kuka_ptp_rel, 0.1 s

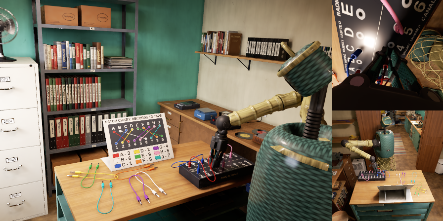R joints 141 65 30 129 -78 -61 -23, 558 -318 913, 4 16 -99, -96 29 1, 13. Torso joints 599. Camera -149 907 1575, 64 -72 -26, -74 -67 5

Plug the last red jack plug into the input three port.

PTP_REL {A1 -0.21, A2 -0.20, A3 -0.11, A4 0.02, A5 -0.36, A6 0.21, A7 0.16}
GRIP(0.0)
